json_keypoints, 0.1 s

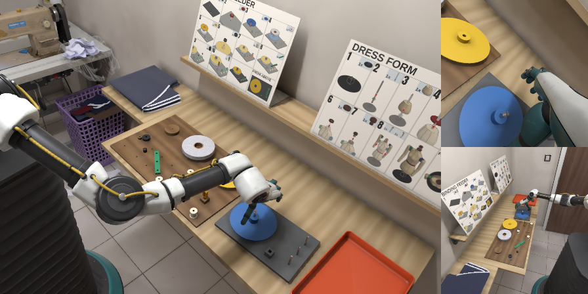R 439 -634 89, 1 0 -100, 100 3 1, 96, tips 15 -33 111, 21 126 110, 4 126 111, -14 111 114, -30 98 104. Base. Camera -214 -892 919, 64 40 -66, 58 -81 8
{"arm": {"points": [438.5, -634.0, 208.9, 381.3, -635.5, 88.5, 497.2, -631.7, 89.3], "thumb": [14.8, -32.6, 110.7], "index": [21.2, 126.4, 109.5], "middle": [4.5, 125.8, 111.1], "ring": [-14.1, 110.5, 113.7], "little": [-30.1, 97.6, 103.6]}, "base": [0.0, 0.0, 0.000]}

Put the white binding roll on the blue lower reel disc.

{"arm": {"points": [438.6, -634.0, 208.9, 381.4, -635.5, 88.5, 497.4, -631.7, 89.3], "thumb": [14.6, -35.6, 106.9], "index": [21.1, 129.7, 106.8], "middle": [4.2, 129.9, 107.9], "ring": [-12.4, 127.0, 106.7], "little": [-30.7, 120.8, 88.7]}, "base": [0.0, 0.1, 0.000]}
